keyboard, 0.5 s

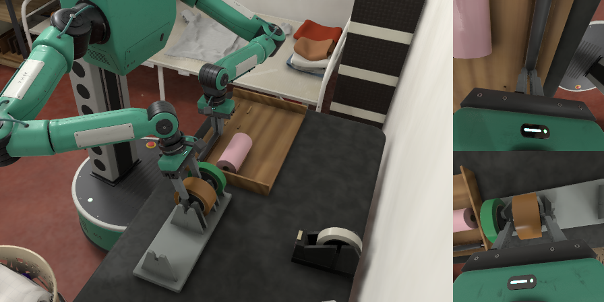R -72 862 813, 30 95 -12, -38 1 -92, 66. L -2 964 1158, 8 100 -3, -92 9 38, 7. Camera 992, 2 67 74, 100 -3 0

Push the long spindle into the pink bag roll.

R> a5 r45 w18 k1 q6 L> d24 r65 w27 i1 j2 x7
